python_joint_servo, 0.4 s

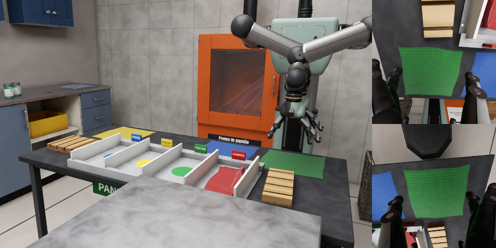R joints 97 3 -113 113 -66 -2 111, 361 28 129, 0 0 -100, 5 100 0, 126, tips 0 -76 145, 23 103 129, 0 74 147, -23 102 129. L joints 95 7 -114 82 -68 8 -108, 541 17 129, 0 0 -100, -6 -100 0, 126, tips 0 76 145, 23 -103 129, 0 -74 147, -23 -101 130. Torso joints 818. Base. Camera 1704 82 460, -89 -39 -25, -40 92 1
right.servo_j([1.693, 0.055, -1.979, 1.976, -1.152, -0.040, 1.939])
right.gripper.move(0.126)
right.move_thumb(0.000, -0.076, 0.145)
right.move_index(0.023, 0.103, 0.129)
right.move_middle(0.000, 0.074, 0.147)
right.move_ring(-0.023, 0.102, 0.129)
left.servo_j([1.652, 0.127, -1.983, 1.429, -1.182, 0.131, -1.888])
left.gripper.move(0.126)
left.move_thumb(0.000, 0.076, 0.145)
left.move_index(0.023, -0.103, 0.129)
left.move_middle(0.000, -0.074, 0.147)
left.move_ring(-0.023, -0.101, 0.130)
torso.move(0.818)
base.move(0.000, 0.000, 0.000)

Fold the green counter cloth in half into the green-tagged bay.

right.servo_j([1.693, 0.053, -1.978, 1.976, -1.153, -0.040, 1.941])
right.move_thumb(0.000, -0.075, 0.145)
right.move_index(0.023, 0.102, 0.129)
right.move_middle(0.000, 0.073, 0.146)
right.move_ring(-0.023, 0.103, 0.129)
left.servo_j([1.653, 0.130, -1.983, 1.434, -1.182, 0.130, -1.887])
left.move_thumb(0.000, 0.075, 0.145)
left.move_index(0.023, -0.102, 0.129)
left.move_middle(0.000, -0.074, 0.146)
left.move_ring(-0.023, -0.103, 0.129)
base.move(-0.006, 0.006, 0.005)
